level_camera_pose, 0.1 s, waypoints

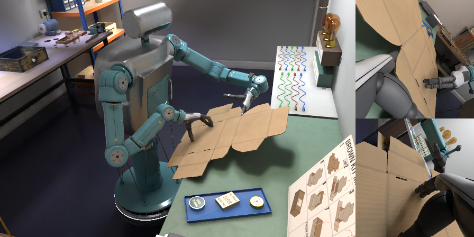R 48 805 1168, 41 91 -12, 77 -27 57, 96, tips 15 -12 123, 21 106 124, 4 107 125. L 189 739 1270, -99 16 -3, -10 -41 91, 96, tips 16 27 116, 27 -152 85, 4 -153 102. Base. Camera 1582, -4 52 85, 100 8 0
R512701542541591488577473557096t500500500i500500500m500500500 L547685567401516497490459591096t500500500i500500500m500500500 B500500500

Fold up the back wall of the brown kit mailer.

R512701542540591488578473557096 L547685568402517497490459591096t500501500i498504506
